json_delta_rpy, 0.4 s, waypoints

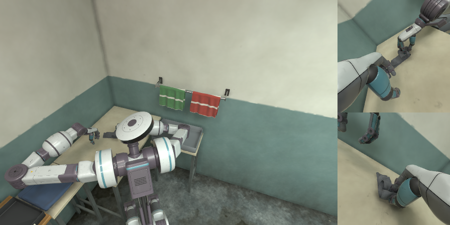R 709 98 829, 29 32 -90, 62 65 43, 5, tips 22 40 154, 33 64 155, 6 67 155. L 575 297 921, 0 0 -100, -89 46 0, 44, tips 22 -26 153, 30 -90 155, 6 -91 154. Base. Camera -735 39 2093, 77 -24 -59, -30 -95 1

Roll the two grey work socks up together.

{"right": {"position": {"x": 0.2, "y": -0.1, "z": -1.8}, "rotation": {"roll": -0.4, "pitch": 0.5, "yaw": 0.0}, "grip": 0.00, "thumb": {"thumb_x": 2.8, "thumb_y": 28.4, "thumb_z": -9.9}, "index": {"index_x": -3.9, "index_y": -18.8, "index_z": -7.7}, "middle": {"middle_x": 0.7, "middle_y": -9.9, "middle_z": -5.0}}, "left": {"position": {"x": 0.3, "y": 0.5, "z": -0.1}, "thumb": {"thumb_x": -0.5, "thumb_y": -0.6, "thumb_z": 0.0}, "index": {"index_x": 0.1, "index_y": -0.5, "index_z": 0.1}}, "base": {"forward": -0.2, "left": 0.1, "turn_left": 0.0}}
